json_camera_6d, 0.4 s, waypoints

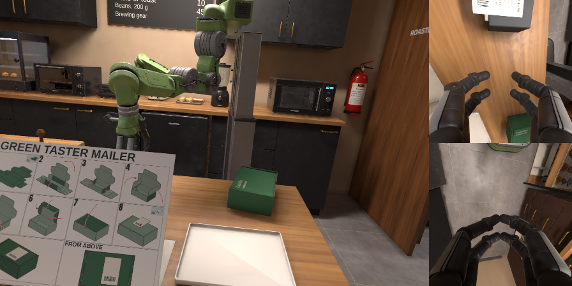R -517 -273 1664, -22 97 2, 12 5 -99, 0, tips 18 -7 146, 18 6 146, -18 6 146, -18 -7 146. L -259 42 856, -1 89 46, 29 -44 85, 36, tips 18 26 147, 18 -26 147, -18 -26 146, -18 26 147. Base. Camera 1243, 8 -96 -28
{"right": {"position": [-0.517, -0.273, 1.664], "rotation": [0.967, 0.218, 0.130, 0.122, 0.053, -0.991], "gripper": 0.000, "thumb": [0.018, -0.007, 0.146], "index": [0.018, 0.006, 0.146], "middle": [-0.018, 0.006, 0.146], "ring": [-0.018, -0.007, 0.146]}, "left": {"position": [-0.259, 0.042, 0.856], "rotation": [-0.957, -0.144, 0.250, 0.288, -0.442, 0.849], "gripper": 0.036, "thumb": [0.018, 0.026, 0.147], "index": [0.018, -0.026, 0.147], "middle": [-0.018, -0.026, 0.146], "ring": [-0.018, 0.026, 0.147]}, "base": [0.000, 0.000, 0.000]}

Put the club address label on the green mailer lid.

{"right": {"position": [-0.516, -0.273, 1.665], "rotation": [0.967, 0.218, 0.130, 0.122, 0.052, -0.991], "gripper": 0.000, "thumb": [0.018, -0.005, 0.145], "index": [0.018, 0.002, 0.144], "middle": [-0.018, 0.003, 0.144], "ring": [-0.018, -0.004, 0.144]}, "left": {"position": [-0.258, 0.042, 0.856], "rotation": [-0.957, -0.145, 0.250, 0.289, -0.442, 0.849], "gripper": 0.037, "thumb": [0.018, 0.026, 0.147], "index": [0.018, -0.026, 0.147], "middle": [-0.018, -0.027, 0.146], "ring": [-0.018, 0.027, 0.147]}, "base": [0.079, -0.009, 0.003]}
